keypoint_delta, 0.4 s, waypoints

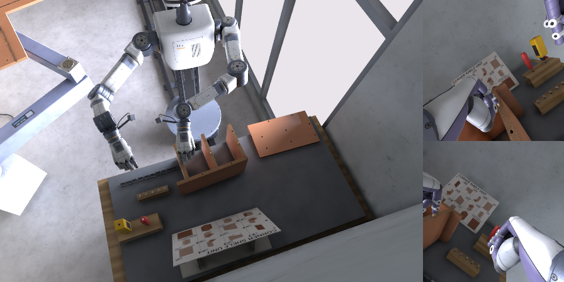R -320 1143 423, 26 91 -31, 41 -40 -82, 0, tips 21 44 81, 18 46 124, 6 43 74, -10 40 66, -22 39 60. L -129 1191 467, -3 90 -44, -17 43 89, 0, tips 21 -44 80, 16 -53 126, 6 -44 74, -10 -40 66, -22 -39 60. Base. Camera 1412, 0 90 43, 100 0 0

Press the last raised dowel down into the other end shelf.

R500502499500500502500500502t501501501i500501500m500500501r500500500l500500501 L500527491502503508502504507t500500500i502511497m500500500r500500501l500500500 B500500500
